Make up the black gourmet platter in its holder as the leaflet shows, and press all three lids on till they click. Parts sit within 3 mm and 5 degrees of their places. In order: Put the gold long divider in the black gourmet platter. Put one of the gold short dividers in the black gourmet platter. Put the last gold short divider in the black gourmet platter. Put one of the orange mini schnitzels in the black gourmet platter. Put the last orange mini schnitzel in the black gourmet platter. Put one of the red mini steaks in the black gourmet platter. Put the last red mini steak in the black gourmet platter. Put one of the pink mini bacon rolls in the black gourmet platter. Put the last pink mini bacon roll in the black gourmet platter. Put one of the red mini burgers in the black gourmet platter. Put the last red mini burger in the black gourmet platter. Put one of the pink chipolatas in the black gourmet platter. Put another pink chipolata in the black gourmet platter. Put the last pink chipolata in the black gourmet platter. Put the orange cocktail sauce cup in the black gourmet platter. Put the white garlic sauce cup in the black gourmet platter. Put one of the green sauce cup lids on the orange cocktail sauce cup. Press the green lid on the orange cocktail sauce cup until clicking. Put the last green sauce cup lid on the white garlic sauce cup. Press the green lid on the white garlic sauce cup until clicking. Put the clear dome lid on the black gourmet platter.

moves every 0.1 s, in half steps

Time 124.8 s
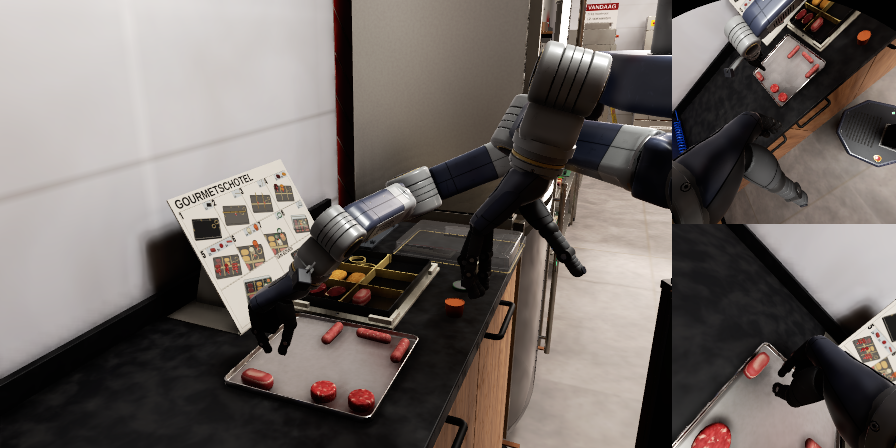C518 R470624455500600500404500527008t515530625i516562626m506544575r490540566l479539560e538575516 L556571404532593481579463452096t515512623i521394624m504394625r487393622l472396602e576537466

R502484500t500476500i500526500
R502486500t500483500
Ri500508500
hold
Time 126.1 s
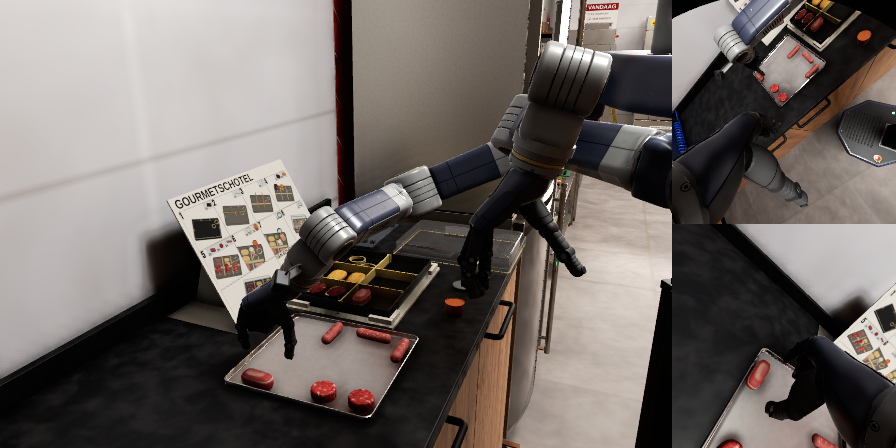C518 R467623452500600500410500543046t515505624i515588626m506544575r490540566l479539560e536572507 L556571403532593481579463452096t515512623i521394624m504394625r487393622l472396602e576537466

R493504493500514500500
R495500494500508502500
R500498496500504502500
hold
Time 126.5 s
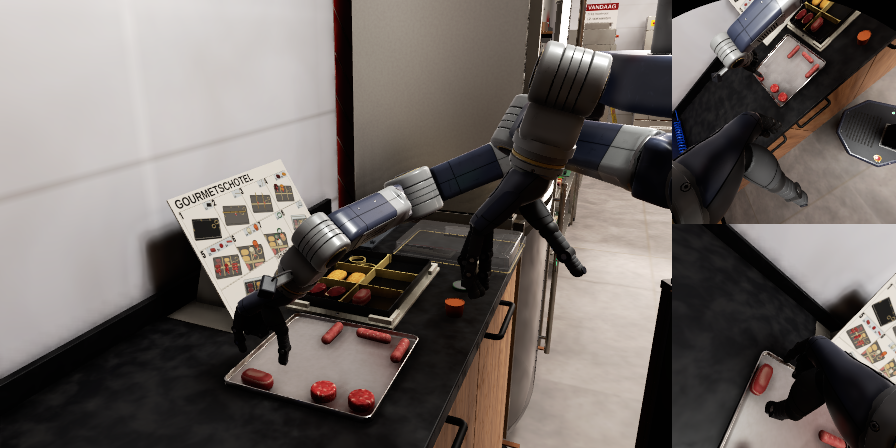C518 R466624451500600500413500550046t515505624i515588626m506544575r490540566l479539560e536572502 L556571403532593481579463452096t515512623i521394624m504394625r487393622l472396602e576537466

hold
hold
hold
R495512490
R488526481
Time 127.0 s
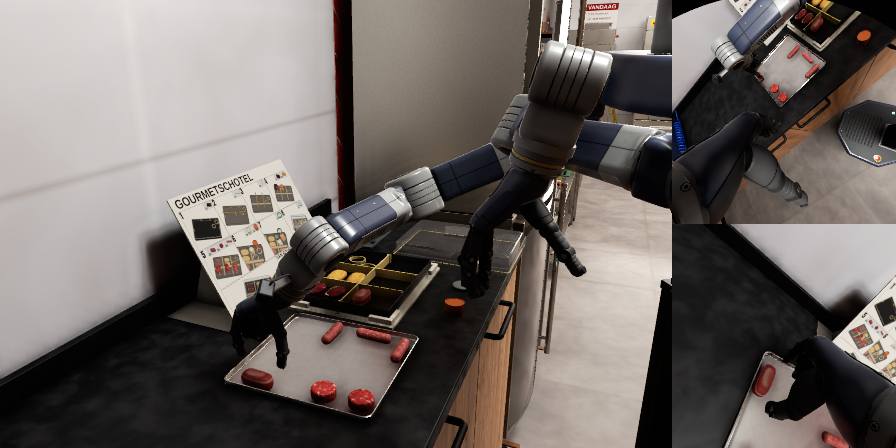C518 R465626450500600500413500550046t515505624i515588626m506544575r490540566l479539560e536572501 L556571404532593481579463452096t515512623i521394624m504394625r487393622l472396602e576537466

R490532483
R495532488500500500500
R499530494
R502524500
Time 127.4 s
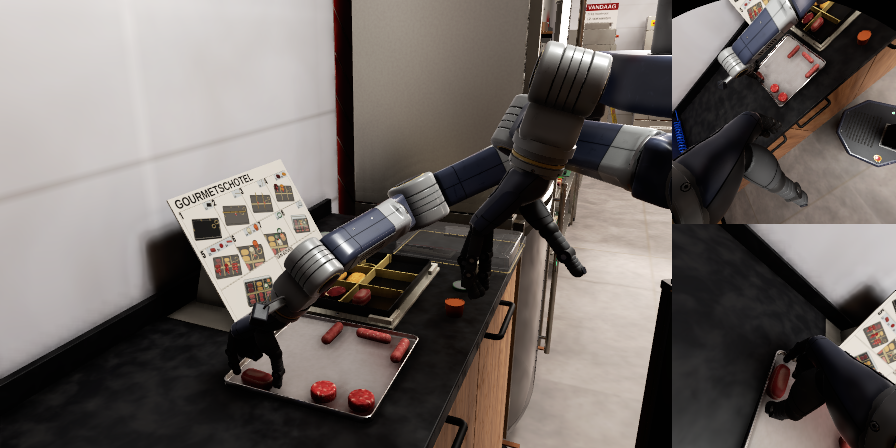C518 R463633447500600500413500550046t515505624i515588626m506544575r490540566l479539560e537573495 L556571403532593481579463452096t515512623i521394624m504394625r487393622l472396602e576537466

R502512502
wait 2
Rt500504500i500497500
Rt500505500i500496500
Rt500505500i500496500
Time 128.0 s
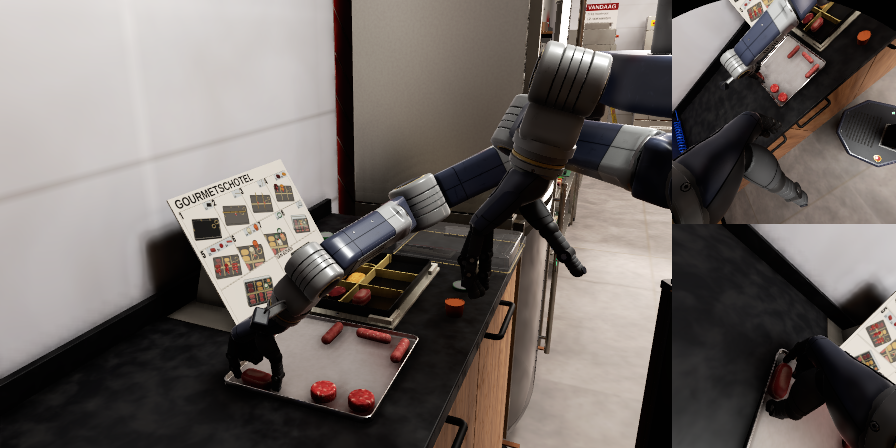C518 R463634448500600500413500550041t515508624i515585626m506544575r490540566l479539560e538574495 L556571403532593481579463452096t515512623i521394624m504394625r487393622l472396602e576537466

Rt500504500i500496500
Rt500504500i500496500
Ri500495500
Rt500499500i500495500
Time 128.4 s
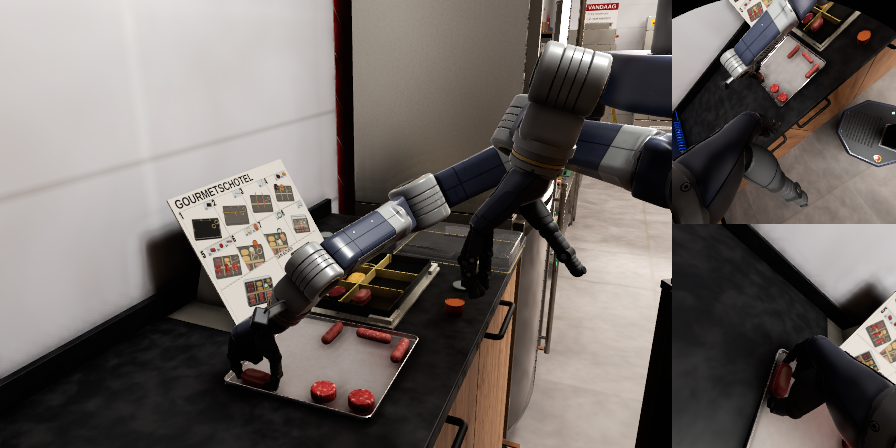C518 R463634448500600500413500550036t515512624i515581626m506544575r490540566l479539560e538574495 L556571403532593481579463452096t515512623i521394624m504394625r487393622l472396602e576537466

Rt500501500i500498500m500500499r500500499
Rt500503500m500500498r500500498l500500498
R502488500t500505500i500498500m500500497r500500497
R502474500m500500497
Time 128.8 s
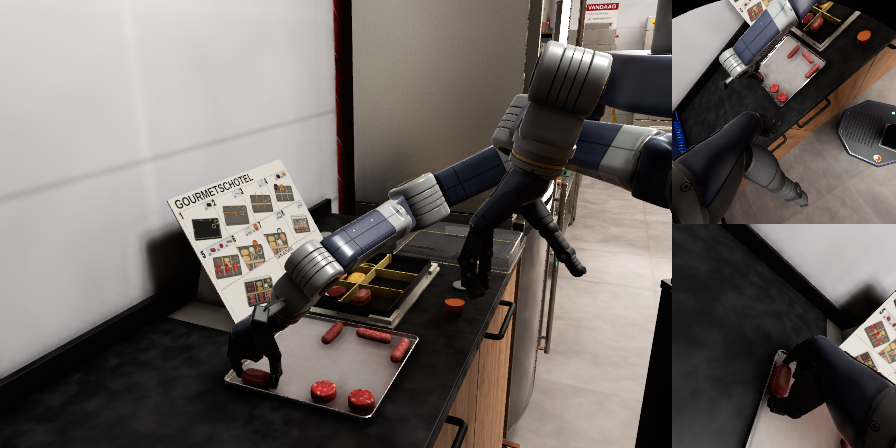C518 R463632448500600500413500550034t515513624i515580626m506544572r490540564l478539558e537573495 L556571403532593481579463452096t515512623i521394624m504394625r487393622l472396602e576537466

R504460502500496500500i500497500l501500499e489482511
R508458505500490500500t500503500i500497500
R518470521500480500500t500503500i500497500r500501499
R533484537502470500500i500496500m500500504r500500503l500500502
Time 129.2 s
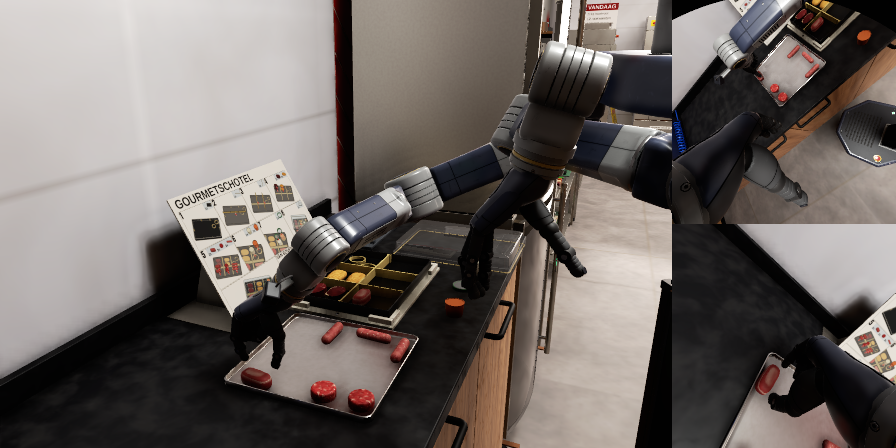C518 R466625451500600500408500539028t515517624i515576626m506544571r490541563l479539557e536572503 L556571403532593481579463452096t515512623i521394624m504394625r487393622l472396602e576537466

R538494543500470500500t500504500i500494500
R524498526500482498500t500504500i500494500l500500502
Rt500504500i500494500
R502500496t500504500i500494500
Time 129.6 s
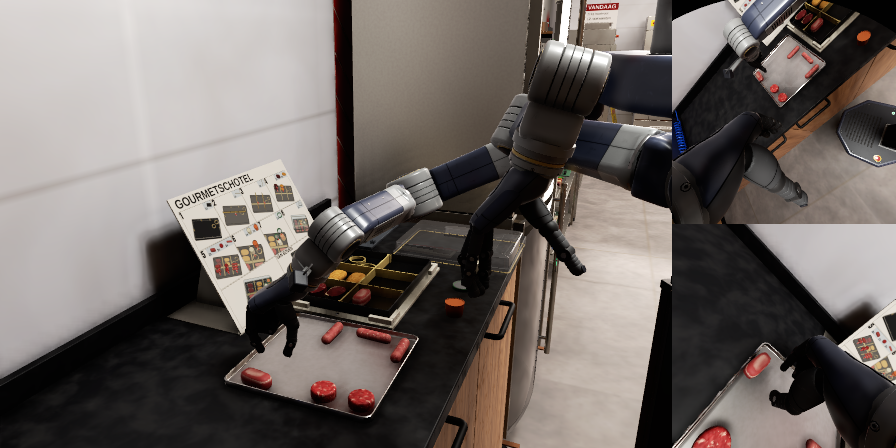C518 R470625456500600501404500528021t515521625i515570626m506544575r490540566l479539559e538575514 L556571404532593480579463452096t515512623i521394624m504394625r487393622l472396602e576537466

R502498496t500504500i500494500
R502498500t500505500i500494500
Rt500501500i500499500
R502492502t499491500i499514500
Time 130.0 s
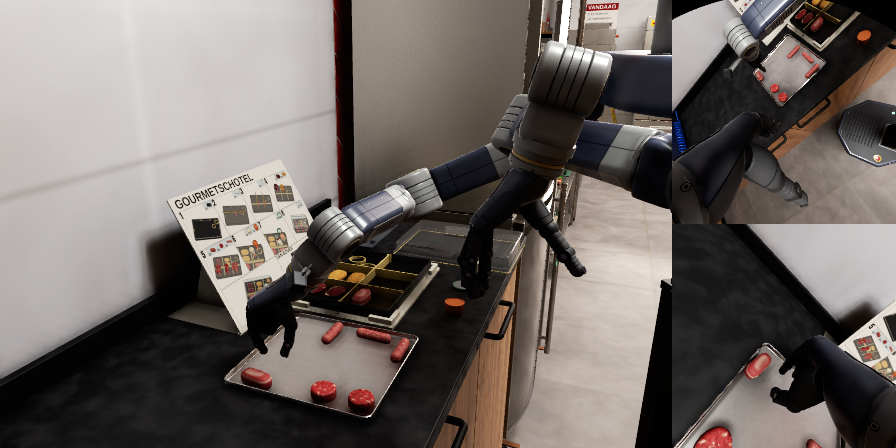C518 R470624455500600501404500529014t516525625i516564626m506544575r490540566l479539559e538575514 L556571404532593481579463452096t515512623i521394624m504394625r487393622l472396602e576537466

R504486500t499482500i499523500
R504482498t500483500i500521500
R502484500i500511499
R502490500
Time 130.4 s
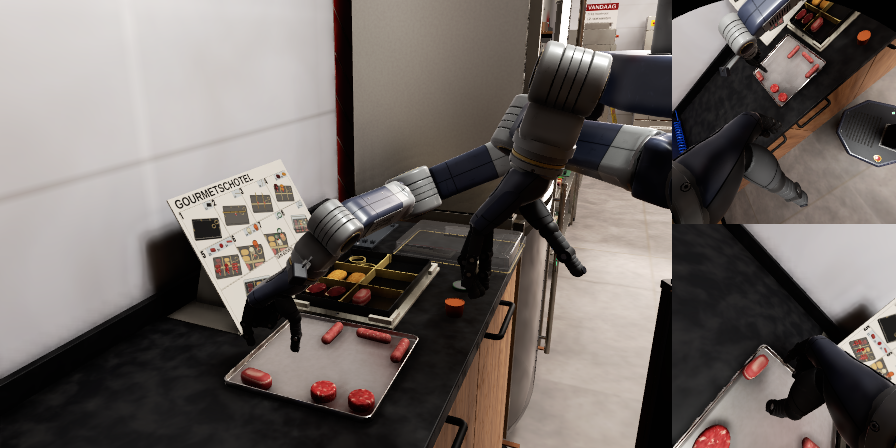C518 R470621455500600501404500529044t515507625i515587626m506544575r490540566l479539559e537574514 L556571403532593481579463452096t515512623i521394624m504394625r487393622l472396602e576537466

hold
hold
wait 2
R498500496500506502500
R495502492500514502500
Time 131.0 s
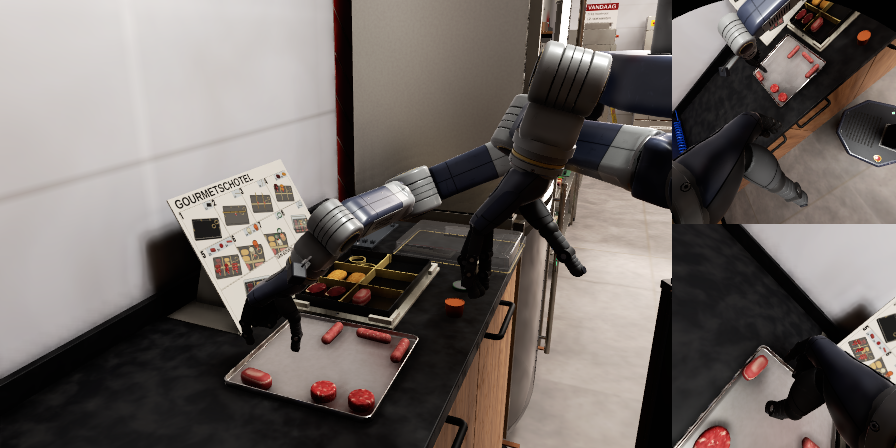C518 R470621455500600501404500529045t515506625i515588625m506544575r490540566l479539559e537574514 L556571404532593481579463452096t515512623i521394624m504394625r487393622l472396602e576537466

R491504489500522500500
R489506487500530500500
R491506487500530500500
R493506489500524502500
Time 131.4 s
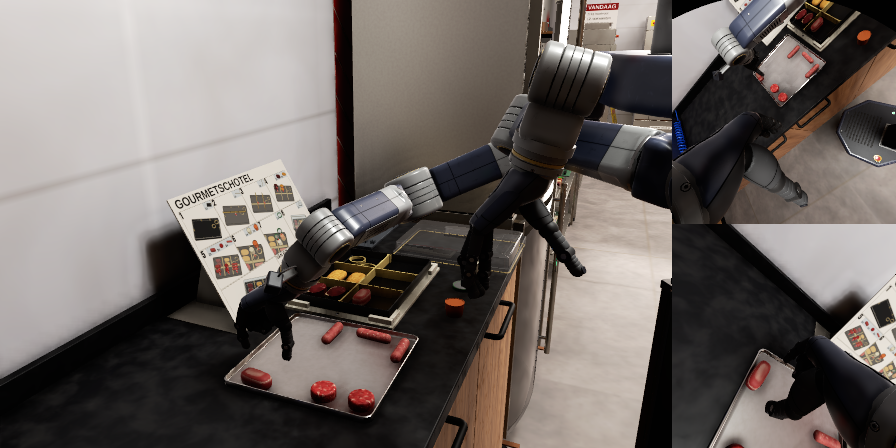C518 R467623452500600500413500549045t515506625i515588625m506544575r490540566l479539559e536573504 L556571403532593481579463452096t515512623i521394624m504394625r487393622l472396602e576537466

R493502493500516502500
R496500496500510500500
R500500498500506500500
hold
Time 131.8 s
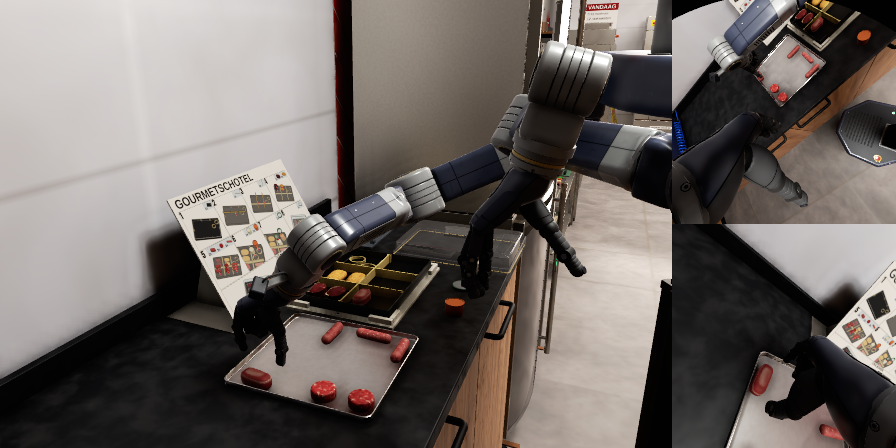C518 R465624451500600500418500557045t515506625i515588625m506544575r490540566l479539559e536571499 L556571403532593481579463452096t515512623i521394624m504394625r487393622l472396602e576537466

hold
hold
hold
R495510492498502500500t500502500i500497500m500500499
R491522485m500500498r500500498l500500499
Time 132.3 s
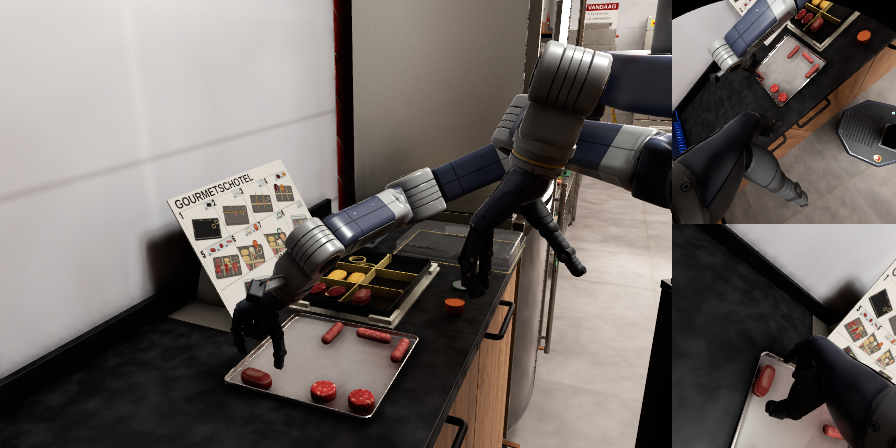C518 R464625450500600500418500558043t515507625i515586625m506544574r490540566l479539559e536571497 L556571404532593481579463452096t515512623i521394624m504394625r487393622l472396602e576537466

R490526483500502500500m500500499r500500499l501500500
R493526487i500501500m500500501r500500501
R495522494500502502500m500500501r500500501l500500501
R498518502
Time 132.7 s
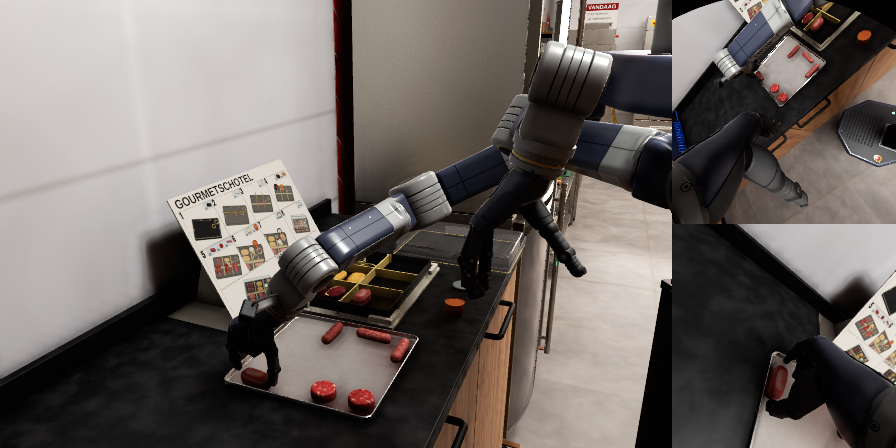C518 R462631448500600500419500559042t515508625i515586625m506544574r490540566l479539560e537572491 L556571403532593481579463452096t515512623i521394624m504394625r487393622l472396602e576537466

R495510506
R491502509
R489496509
R491498509
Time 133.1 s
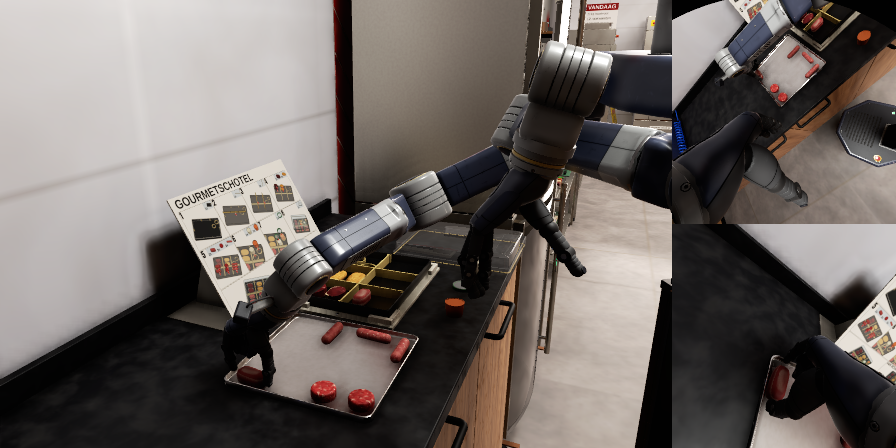C518 R460632450500600500419500559043t515508625i515586625m506544574r490540566l478539560e537572490 L556571403532593481579463452096t515512623i521394624m504394625r487393622l472396602e576537466

R495504506
R498510504
R502508502
R504506502
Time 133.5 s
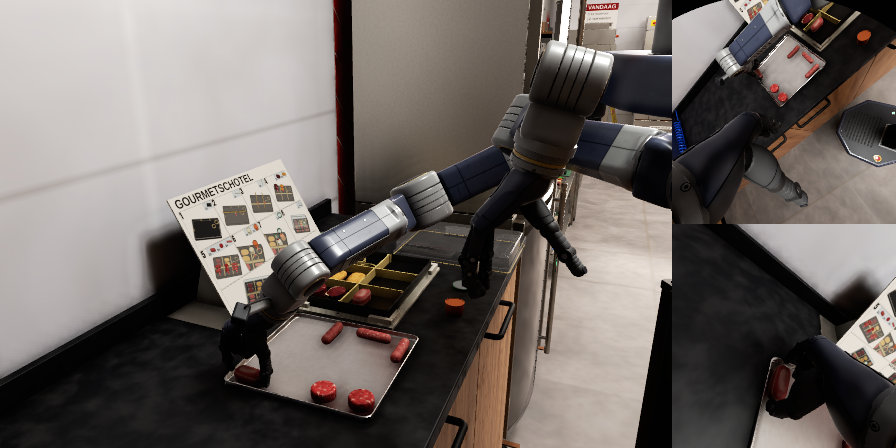C518 R459633450499600500419499559043t515508625i515586625m506544574r490540566l478539560e538572490 L556571403532593481579463452096t515512623i521394624m504394625r487393622l472396602e576537466

hold
hold
R504494502
R504480502
R508468503e489486513
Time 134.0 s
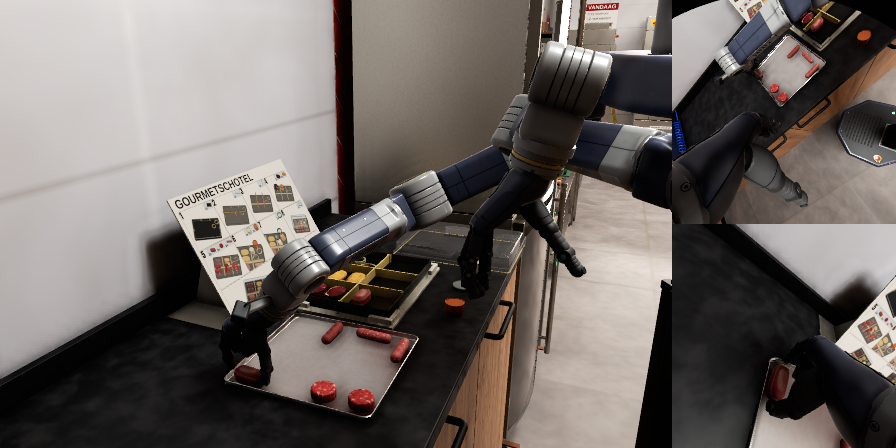C518 R459631450499600500419499559043t515508625i515587625m506544574r490540566l478539560e537571491 L556571403532593481579463452096t515512623i521394624m504394625r487393622l472396602e576537466

R514462503
R524462504
R531464505
R524472504
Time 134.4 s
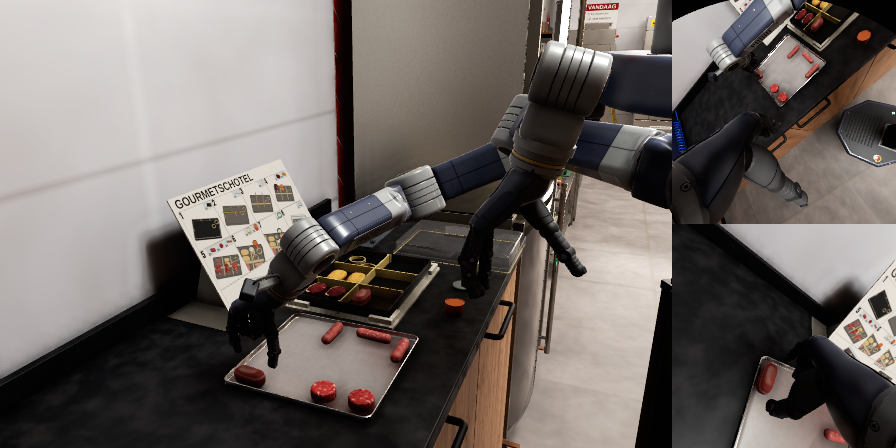C518 R463623451499600500419499559043t515508625i515586625m506544574r490540566l478539560e536570497 L556571403532593481579463452096t515512623i521394624m504394625r487393622l472396602e576537466

R516482503
R510490501
hold
hold
hold
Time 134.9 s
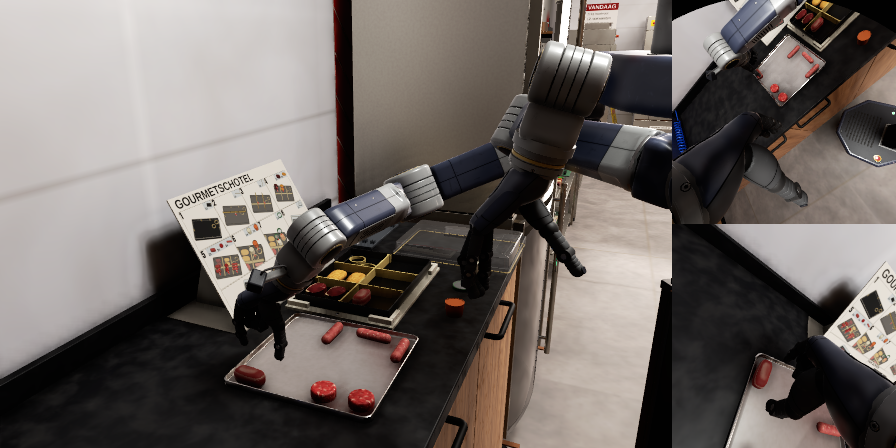C518 R465621452499600500419500559043t515508625i515586625m506544574r490540566l478539560e535570499 L556571403532593481579463452096t515512623i521394624m504394625r487393622l472396602e576537466

hold
R492514497500496500500
R479528492500492498500
R477534492500490498500
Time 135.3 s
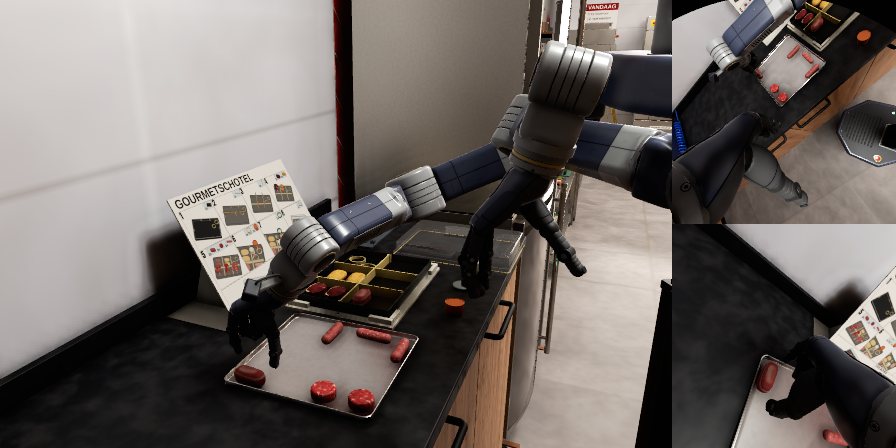C518 R462625451501600500417501555043t515508625i515586625m506544574r490540566l478539560e536570497 L556571404532593481579463452096t515512623i521394624m504394625r487393622l472396602e576537466

R481534492500490500500
R492532495
R500524498500498502500
R508514497
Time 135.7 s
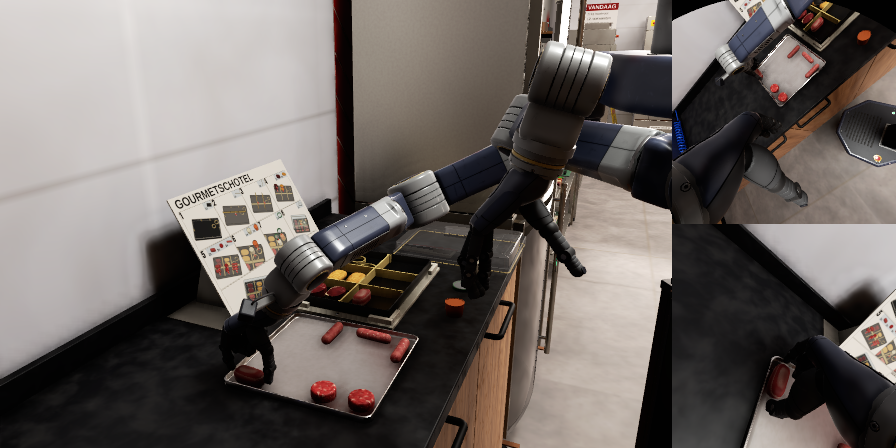C518 R460631450501600500415501552043t515508625i515586625m506544574r490540566l478539560e537572493 L556571403532593481579463452096t515512623i521394624m504394625r487393622l472396602e576537466

R513504493
R514504495
R508510497
R504508500
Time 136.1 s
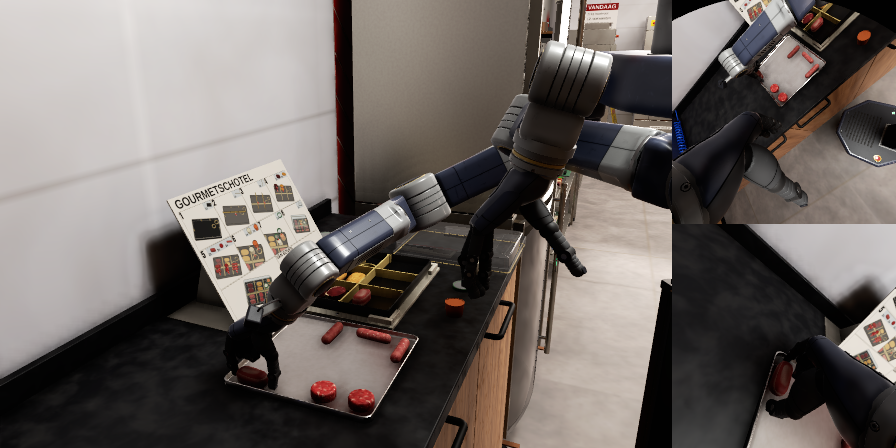C518 R462634449500600500415500552043t515508625i515587625m506544574r490540566l478539560e537573493 L556571403532593481579463452096t515512623i521394624m504394625r487393622l472396602e576537466

hold
hold
Rt500503500i500495500
hold
Rt500503500i500495500
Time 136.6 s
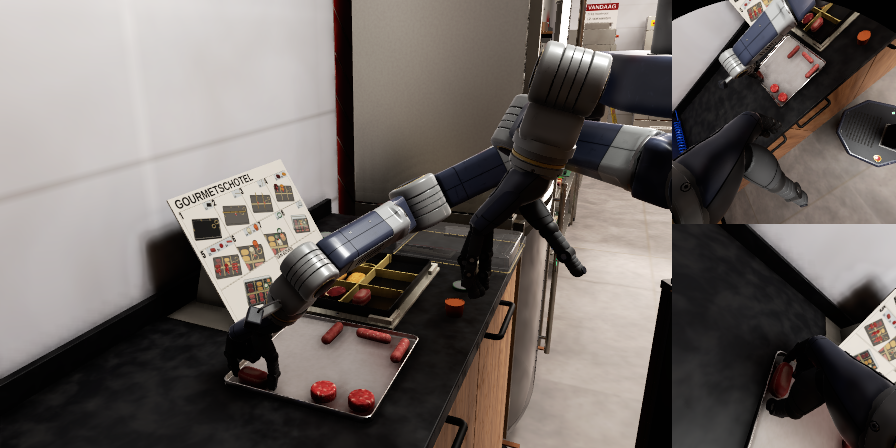C518 R462634449500600500415500552039t515510625i515583625m506544574r490540566l478539560e538573493 L556571403532593481579463452096t515512623i521394624m504394625r487393622l472396602e576537466

Rt500503500i500495500
Rt500503500i500495500
Rt500499500i500499500
Rt500503500i500496500m500500499r500500499l500500499
Rm500500497r500500497l501500497
